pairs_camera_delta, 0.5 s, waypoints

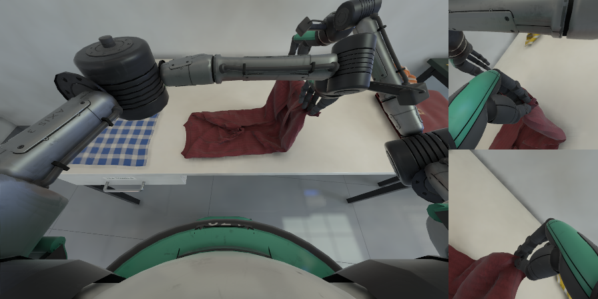R 242 -303 540, -2 42 91, -23 -89 41, 0, tips 14 36 124, 21 48 125, 8 49 126, -13 47 121, -28 49 109. L 257 -113 427, 5 43 90, -48 80 -36, 0, tips 16 -44 124, 22 -57 125, 4 -53 125, -13 -50 121, -28 -52 110. Base. Head 0 54. Camera 1322, 0 -51 -86

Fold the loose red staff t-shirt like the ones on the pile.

R: position x=-81 y=+8 z=+4 rotation rx=-0.9 ry=-0.8 rz=-2.1 thumb thumb_x=+5 thumb_y=+36 thumb_z=-18 index index_x=-3 index_y=-19 index_z=-9 middle middle_x=-3 middle_y=-10 middle_z=-6 ring ring_x=+0 ring_y=+0 ring_z=+0 little little_x=+0 little_y=+0 little_z=+0 | L: position x=-77 y=+9 z=+4 rotation rx=-1.2 ry=-4.1 rz=-5.4 thumb thumb_x=+4 thumb_y=-34 thumb_z=-19 index index_x=-2 index_y=+19 index_z=-8 middle middle_x=+0 middle_y=+8 middle_z=-4 ring ring_x=+0 ring_y=+0 ring_z=+0 little little_x=+0 little_y=+0 little_z=+0 | base forward=+0 left=+0 turn_left=+0.0
